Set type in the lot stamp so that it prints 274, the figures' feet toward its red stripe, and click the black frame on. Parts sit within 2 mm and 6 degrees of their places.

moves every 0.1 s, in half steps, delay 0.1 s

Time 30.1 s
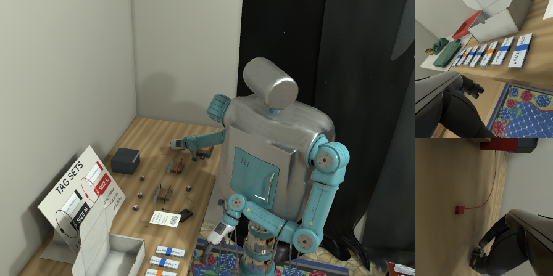C532 R476812734510560579401500512009t516530625i516566625m507543574e549743664 L520806537500600500568500574096t515512623i521394624m504394625e600763517

Rt499505500i500496500
Rt499505500i500496500
Rt500502499i500499499
Rt501505498i501495498m500501499
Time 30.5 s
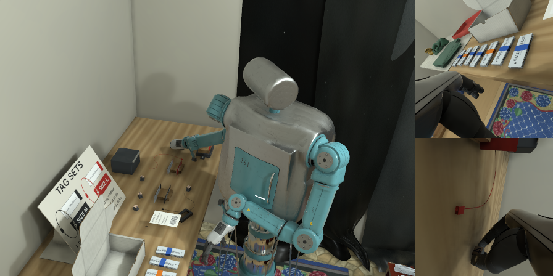C532 R476812734510560579401500512004t515534625i515563626m507543574e549743664 L520806537500600500568500574096t515512623i521394624m504394625e600763517

R500498500t501506498i501493498m500500497
R500490500t501506498
R500480500i501494499m500500497
R500470500496504500500m500500497
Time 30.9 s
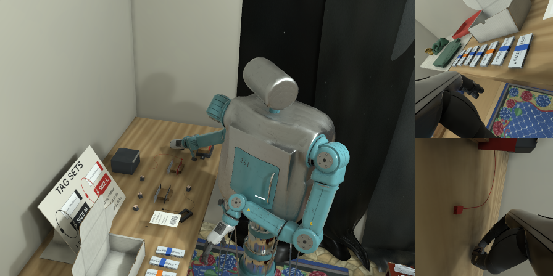C532 R476811734510560579401500512003t515535624i516562625m507543572e549742664 L520806537500600500568500574096t515512623i521394624m504394625e600763517

R499464502490510502500m500500497
R496470503480518504500e498456541
R496478505472526507500m500500497e486456542
R496482505467532509500
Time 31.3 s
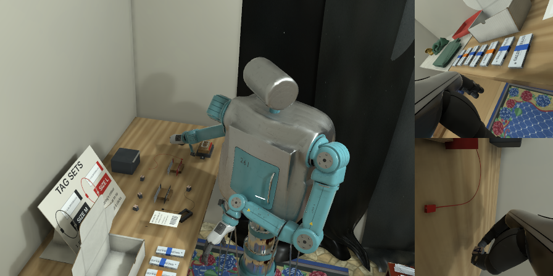C532 R476805734514566574402499519003t515535624i516562625m507543569e550735670 L520806537500600500568500574096t515512623i521394624m504394625e600764517

R497482505465536512500
R497482505464536514500m500501498e488486516
R496482505465536517500e491500505
R496484505466536519500e492514494
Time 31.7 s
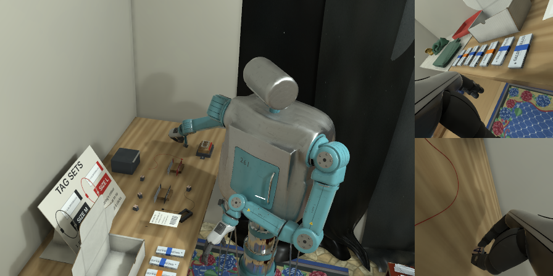C532 R475801734523583550410500543003t515535624i516562625m507544566e547729676 L520806537500600500568500574096t515512623i521394624m504394625e600763517

R497484505468536520500e493514492
R499486506469536523500
R497486505473536525500
R495486506474536527500
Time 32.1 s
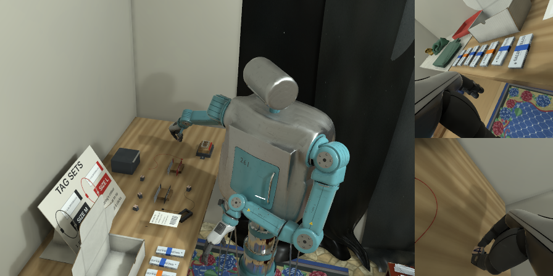C532 R474799734519595523424500565004t515535624i516562625m507545565e545731675 L520806537500600500568500574096t515512623i521394624m504394625e600763517

R496488505475534528500
R494492504479534530500
R494494504481536531500
R492498503482536533500
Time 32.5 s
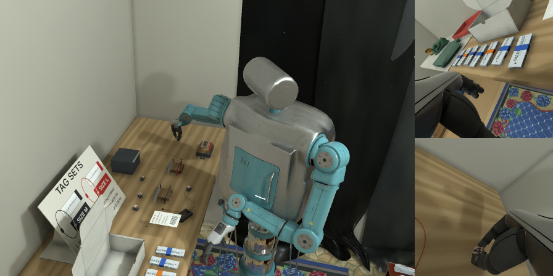C532 R473796734502600502443500582004t515535624i516562625m507545565e545734674 L520806537500600500568500574096t515512623i521394624m504394625e600763517

R492502503484536534500
R493506501485536535500
R493508501489536537500
R496512500492536536500
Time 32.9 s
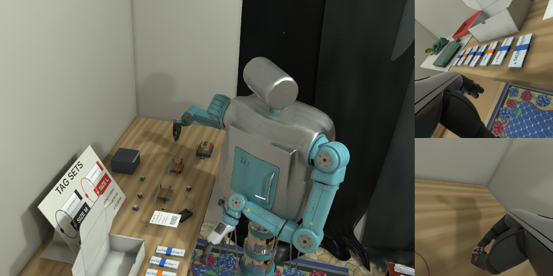C532 R470796734476597491467500594004t515535624i516562625m507545565e545740669 L520806537500600500568500574096t515512623i521394624m504394625e600763517

R496514498493534537500
R499516497495534538500
R499518497500536538500
R499518497502536537500
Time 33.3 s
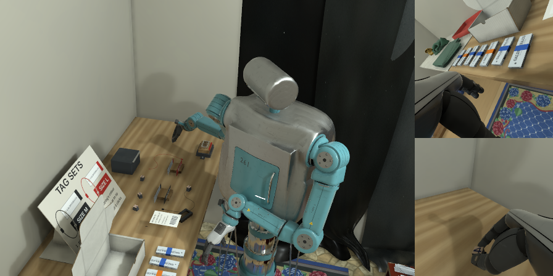C532 R468799734450586495492501600004t515535624i516562625m507545565e544749659 L520806537500600500568500574096t515512623i521394624m504394625e600763517

R500518496502536537500
R503518495505534536500
R503518495507530532500
R502518496507522523500
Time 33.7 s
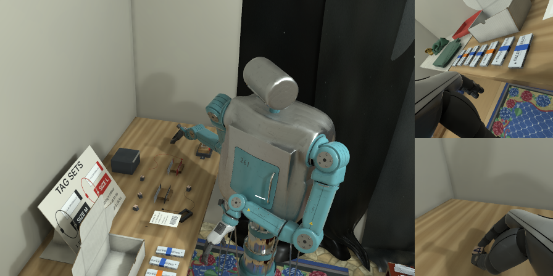C532 R468801734431572510515501599004t515535624i516562625m507545565e538759645 L520806537500600500568500574096t515512623i521394624m504394625e600763517

R501518498505514513500
Rt502506498
R500504500
hold
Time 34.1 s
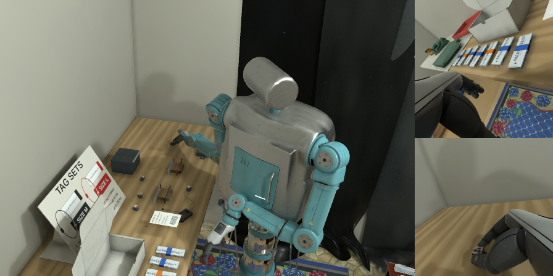C532 R468804734424560523529500596004t516535624i516562625m507545565e533762638 L520806537500600500568500574096t515512623i521394624m504394625e600763517

hold
R497508496509508495500
R497518492516514490500
R498520490511510492500
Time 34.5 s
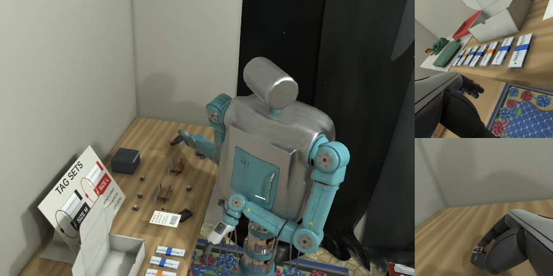C532 R468805734425561526531497595004t517535624i516562625m507545565e531763636 L520806537500600500568500574096t515512623i521394624m504394625e600763517

R500516496504504495500
R502514501
R500516500
hold
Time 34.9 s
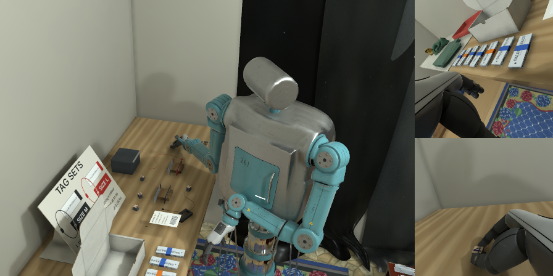C532 R468809733429562532535491593004t517535624i516562625m507545565e524764631 L520806537500600500568500574096t515512623i521394624m504394625e600763517

R500504500
Rt500505499i500494498
hold
Rt500504499i500496498
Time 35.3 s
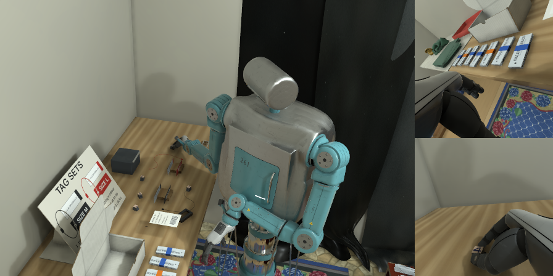C532 R468810733429562532535491593004t517535624i516562625m507545565e524764632 L520806537500600500568500574096t515512623i521394624m504394625e600763517

Rt500502500i500499500
R500502500t500500499i500501501
Rt500499500i500502501
Rt500498500i500502500
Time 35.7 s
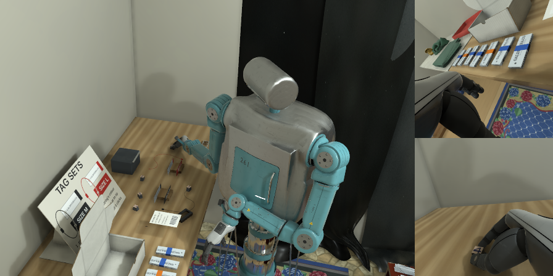C532 R468810733429562532535491593005t516534624i515563626m507545565e524764632 L520806537500600500568500574096t515512623i521394624m504394625e600763517

Rt500497500i500502500
R500498500t500494500i500505500m500500502
R500484500500498500500t500490500i500508500m500501503
R500472500499494497500t499491500m499501504
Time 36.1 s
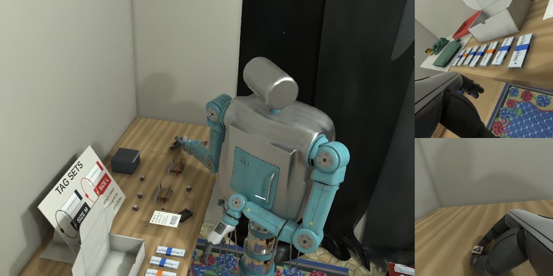C532 R468810733429562532535491593010t516531624i515565626m507545565e524764632 L520806537500600500568500574096t515512623i521394624m504394625e600763517

R498474504495482491500m499499507
R497480505493466483500
R499486506493456477500
R502488505495452473500m500500502
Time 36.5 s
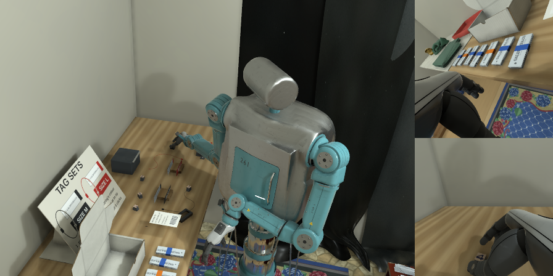C532 R467805733429567522522492597021t515522624i515572626m506544572e534762639 L520806537500600500568500574096t515512623i521394624m504394625e600763517

R500488504495452473500
R497488505496452471500
R496488505500450471500
R498488504502450472500
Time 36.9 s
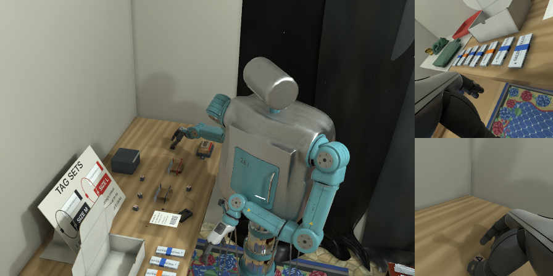C532 R467803733441580497487493599022t515522624i515573626m506544574e547746661 L520806537500600500568500574096t515512623i521394624m504394625e600763517

R500488504504452473500e491396584
R500486504508452473500e479434554
R495486502512452475500e477476525
R491486500512452475500e476500508
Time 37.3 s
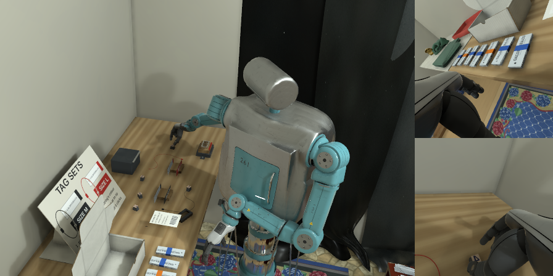C532 R467802733459590484456496590022t515522624i515573626m506544574e546727678 L520806537500600500568500574096t515512623i521394624m504394625e600763517

R493488501513452477500e475514501
R491488500517450479500e473514500
R491496500520452481500e474512499
R491502500522452482500e471504506
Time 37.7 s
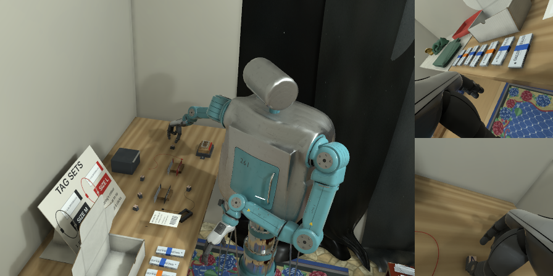C532 R467799734483597484424498565022t515522624i515573626m506544574e541728679 L520806537500600500568500574096t515512623i521394624m504394625e600764517

R494506499521454484500e474500508
R496508500519458487500
R498512499515472492500
R500514500509484495500
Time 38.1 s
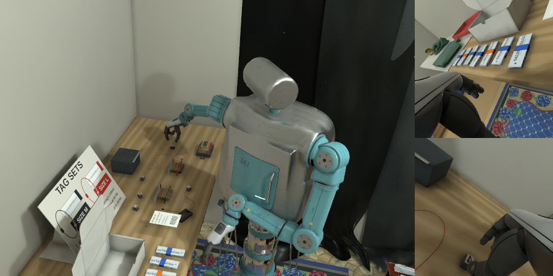C532 R466800734498600496407500537022t515522624i515573626m506544574e536729680 L520806537500600500568500574096t515512623i521394624m504394625e600764517

hold
hold
R500500500500500500500
hold
R500504500t500502500i500496499
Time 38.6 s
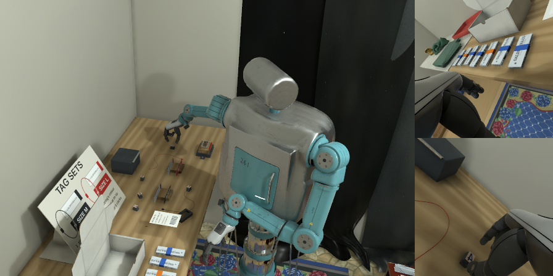C532 R466802734500600500405500530022t515522624i515573626m506544574e534730680 L520806537500600500568500574096t515512623i521394624m504394625e600764517

R500516500500502500500t500505500i500494499
R500528500500504500500i500495500
R500530500t500504500i500496500
R501528498t500504500i500496500
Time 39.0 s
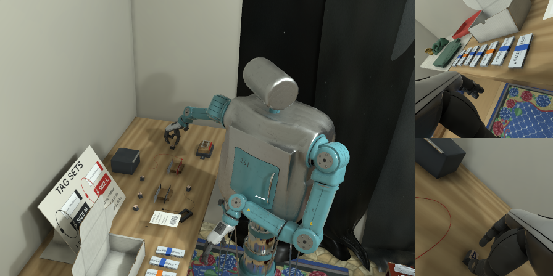C532 R466806734500600500405500532015t515526624i516568625m506544574e533731679 L520806537500600500568500574096t515512623i521394624m504394625e600764517

R500520500i500495500
R500512500t500504500
Rt500504500i500496500
Ri500495500
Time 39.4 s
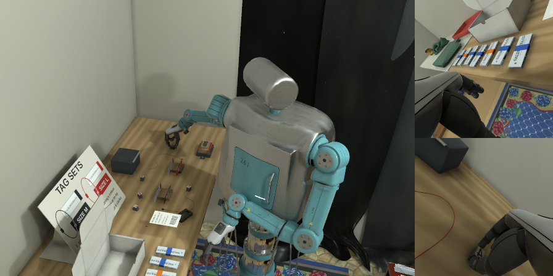C532 R466810734500600500405500532009t516530624i516563625m506544574e531733678 L520806537500600500568500574096t515512623i521394624m504394625e600764517

Rt499504500i500495500
R500498500t500501500i500499500
R500490500t500505498i500496498m500500498
R500478500i501496498m500500497
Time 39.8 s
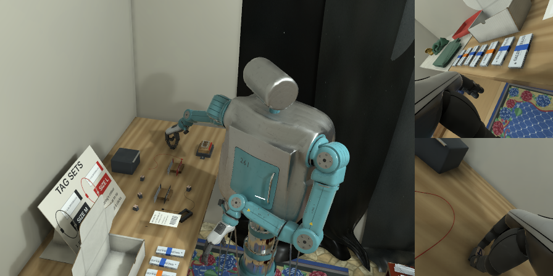C532 R466809734500600500405500532006t515531625i516561626m506544574e531733678 L520806537500600500568500574096t515512623i521394624m504394625e600764517

R502458501t501507498i501494498
R505440498500498500500m500500497
R522422495500496500500m500500497e552476503
R545416490500494500500m500500497e567490485
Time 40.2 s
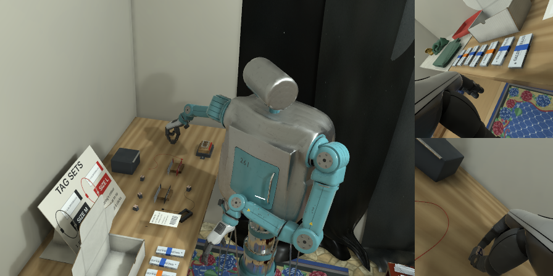C532 R467799734500600500405500531005t515532624i516560625m506544571e536729680 L520806537500600500568500574096t515512623i521394624m504394625e600764517

R579434482500492500500e576518461
R607460476500492500500m500500497e579528447
R624484473497492501500e574530438
R626498474497492501500e566522441
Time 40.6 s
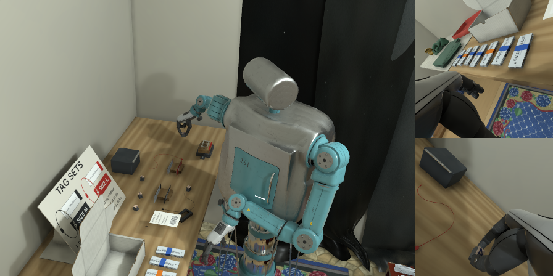C532 R485787730500600501403500526005t516533624i516560625m506544567e551731673 L520806537500600500568500574096t515512623i521394624m504394625e600764517

R618514472498492499500e549530439
R602522476500492500500e526538441
R568532484e502538459
R530536492498498499500e486530478
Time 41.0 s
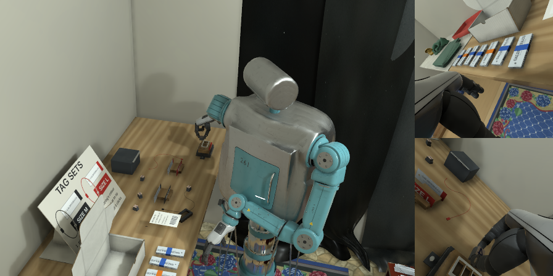C532 R506789725500600501402499521005t516533624i516560625m506544566e562737660 L520806537500600500568500574096t515512623i521394624m504394625e600763517

R508526497e486518493
Re492508498
hold
hold
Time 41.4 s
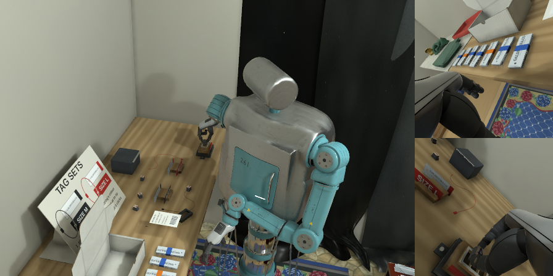C532 R510794724500600500402500520005t516533624i516560625m506544566e560741657 L520806537500600500568500574096t515512623i521394624m504394625e600763517

R500510500
R501520498e490512493
R501520498e485518490
R500516500e486514493
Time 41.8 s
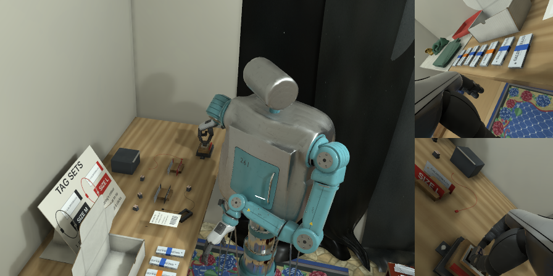C532 R510796724500600500402500520005t516533624i516560625m506544566e559742657 L520806537500600500568500574096t515512623i521394624m504394625e600764517

R500514500e487512496
R500514500e487512494
R500510500
hold
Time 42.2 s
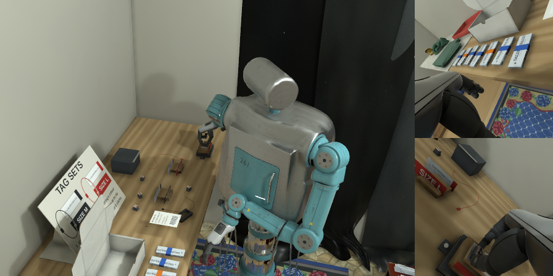C532 R510799724500600500402500520005t516533624i516560625m506544566e556745656 L520806537500600500568500574096t515512623i521394624m504394625e600764517

hold
Re510492503
Re527474508
Re537460515
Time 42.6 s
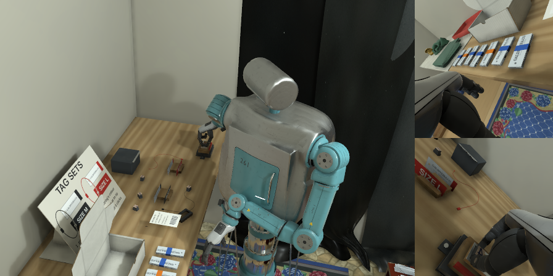C532 R510799724500600500402500520005t516532624i516560625m506544566e557745656 L520806537500600500568500574096t515512623i521394624m504394625e600764517

Re537454520
Re534450521
Re529450523
Re522450524
